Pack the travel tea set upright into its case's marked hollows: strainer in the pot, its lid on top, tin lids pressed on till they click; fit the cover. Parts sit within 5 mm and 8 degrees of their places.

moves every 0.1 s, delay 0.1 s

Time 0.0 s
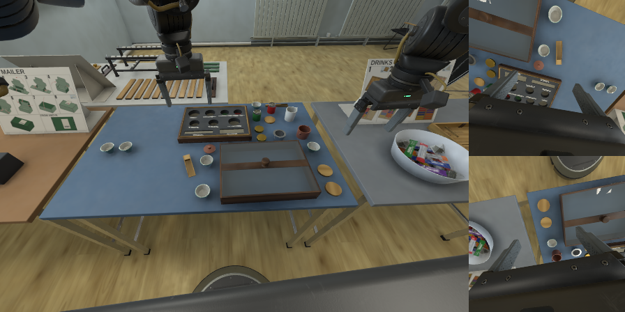C550 R589576336500600500401500489110e624493286 L465572363500600500401500489110e435499307

hold
R500498500 L500498500
R500493500e500493500 L500493500e500493500
R500485500e500485500 L500485500e499485500
R500477499e500478500 L499477499e500478500
R500472499e499475498 L499472499e502475499
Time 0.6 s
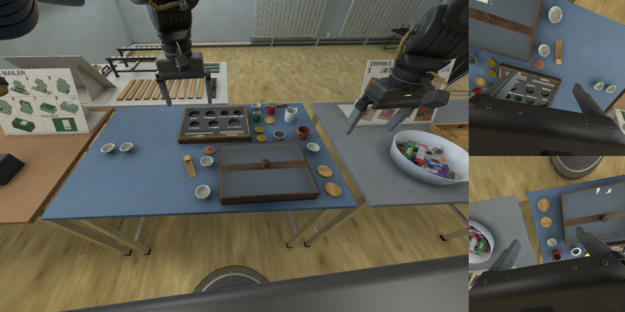C550 R589575336500600500401500489110e624492285 L465572363500600500401500489110e435497306

R499472499e499475498 L500472500e502475498
R500475500e499476500 L500475500e501476499
R500478500e500477500 L500478500e500478500
R500478501e500478500 L500478500e499478500
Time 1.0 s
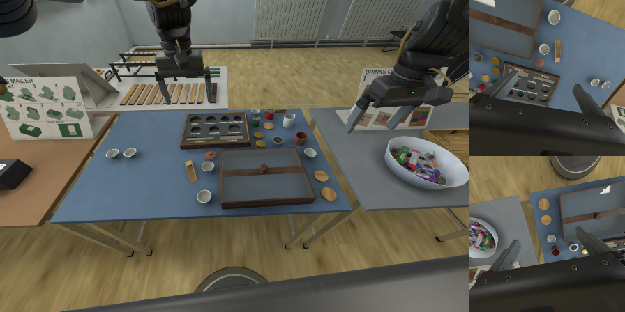C550 R589574336500600500401500489110e624491285 L465570363500600500401500489110e436497306

R499478500e500478500 L500478500e500478500
R499478500e500478500 L500478500e500478500
R500478499e500478500 L500478499e500478500
R500478500e500478500 L500478500e500478500
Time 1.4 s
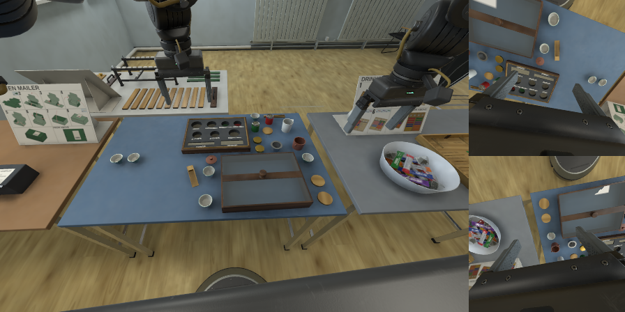C550 R589574336500600500401500489110e623491285 L465570363500600500401500489110e436497306

R500478500e500478500 L500478500e499478500
R500480500e501479501 L499480500e498479501
R500485500e502481502 L499485500e496481502
R500492499 L499492500
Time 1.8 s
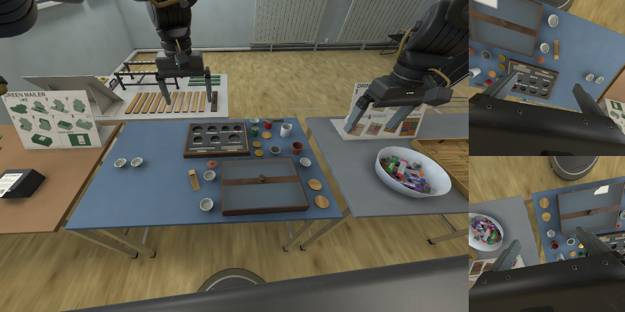C550 R589575336500600500401500489110e624493285 L465571363500600500401500489110e436499306

L500498500
R500500500
hold
hold
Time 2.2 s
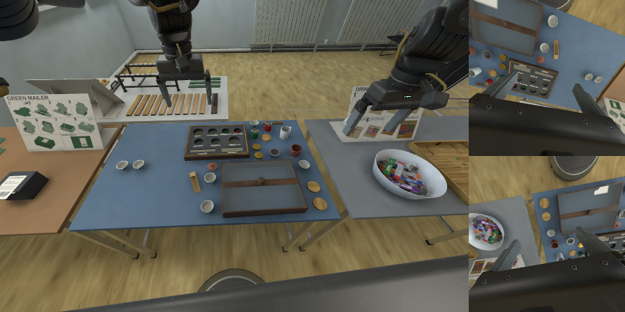C550 R589576336500600500401500489110e624493285 L465572363500600500401500489110e435499307

hold
L494503495500501500500
L488508489500502500500
L477517480500503500500
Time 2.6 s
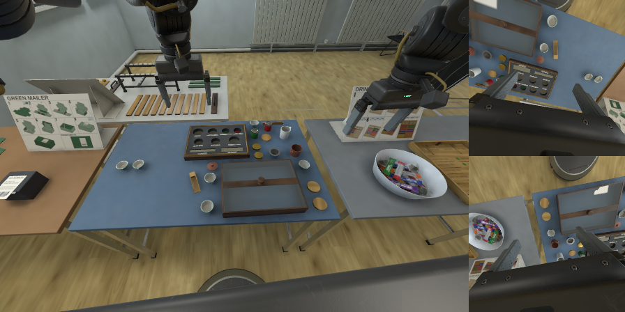C550 R589576336500600500401500489110e623493285 L463573362500600500400500490110e431499306

L467523473500504500500
L460528467500505499500
L459529464500506499500e440507489
L459530463500506500500
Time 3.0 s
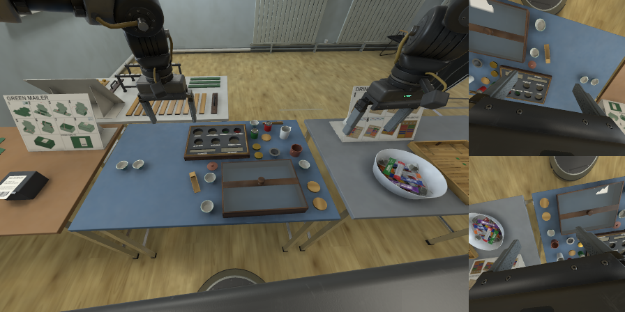C550 R589576336500600500401500489110e624493285 L448585348500600501400500498110e408501304

L459530464499506500500
L460530464499505500500
L459530464499505500500
L459530464500506500500e456515480
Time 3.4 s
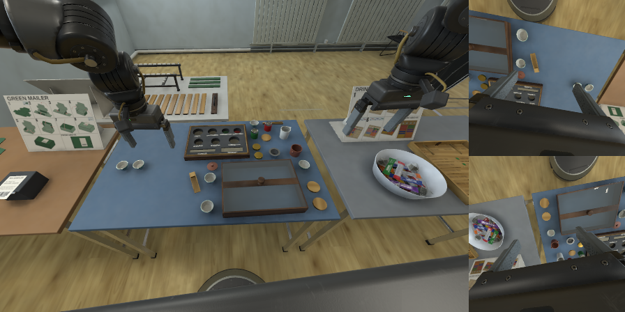C550 R589576336500600500401500489110e624493285 L433596336500600500400500504110e388507298

L458530464500506500500e457516477
L459530464500506500500e459518476
L459530464499505500500e459521474
L459530465499505500500
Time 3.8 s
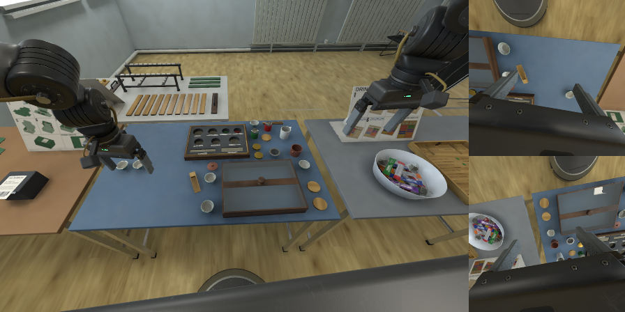C550 R589576336500600500401500489110e624493286 L417608322500600500401500512110e371514288

L461529466500505500500
L465525470500505501500
L472520475500504501500
L481514483500503500500
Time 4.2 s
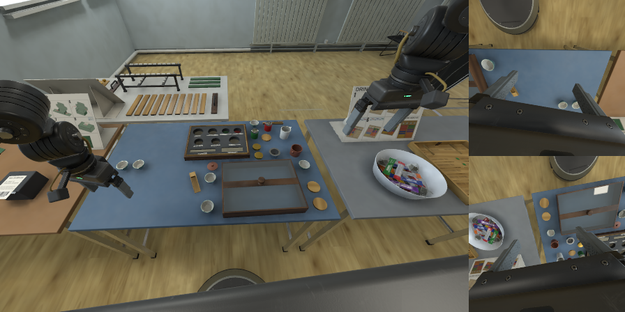C550 R589576336500600500401500489110e624493286 L403618310500600500402500519110e359523278

L489509489500502500500
L495504495
hold
hold
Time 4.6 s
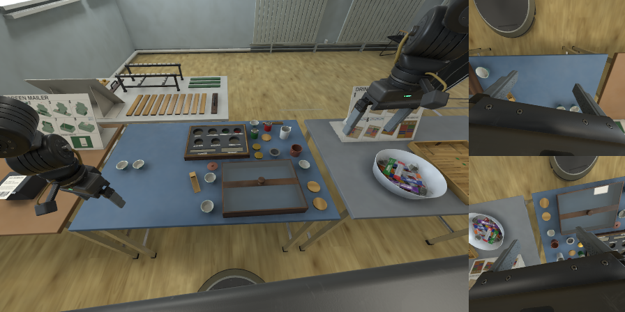C550 R589576336500600500401500489110e624493285 L400621307500600500402500521110e355525274

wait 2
R503500499
R507499499501500500500
R512499498
R517499497502499500500e508500488
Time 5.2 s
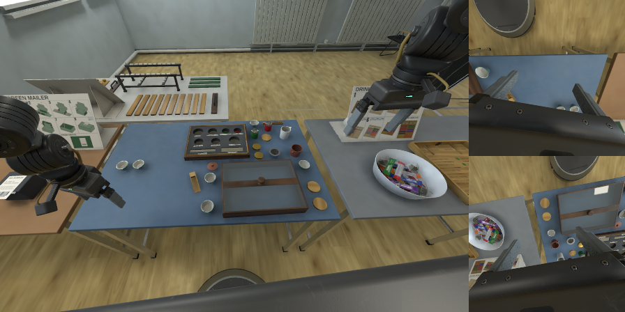C550 R590576336500600501401500489110e626494284 L400621307500600500402500521110e356525274

R522499496502499500500e510500484
R525500495503499500500e513502481
R529501493503499500500e516505479
R532503490503498500500e518506476
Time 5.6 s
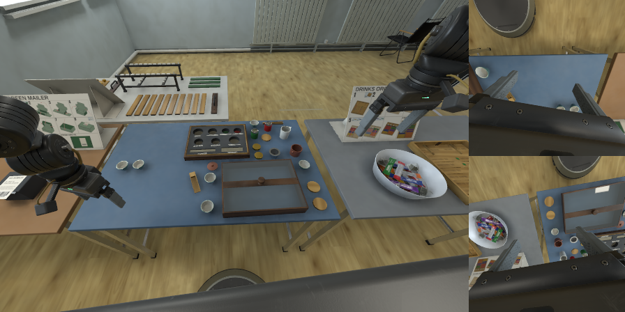C550 R599576334500600504401500488110e631495277 L400620307500600500402500521110e356525274

R535505488503497501500e519509473
R536508486503496501500e520512471
R535512484503496501500e521515471
R533516482502495502500e522519471
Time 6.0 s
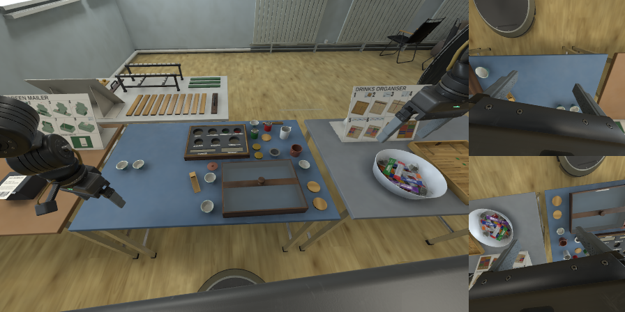C550 R613578329498600508401499483110e639499266 L400620307500600500402500521110e355525274

R531520481502493503500e522523471
R527525480502491503500e522528472
R522530480502490504500e521532475
R516535481502488504500e521536477
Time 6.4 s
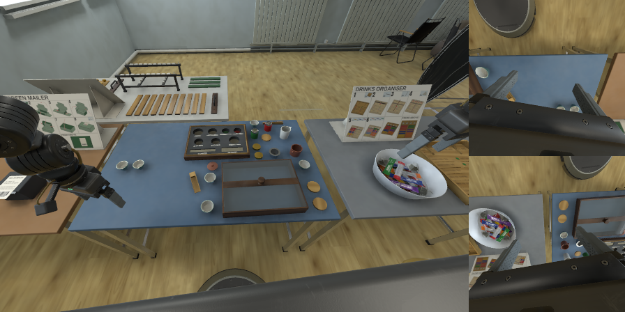C550 R625588321491599511404495472110e648510254 L400620307500600500402500521110e355525274

R509538484502486505500e519539482
R502541486502484505500e516540488
R494543489502481505500e514543494
R487544491502479505500e512545499
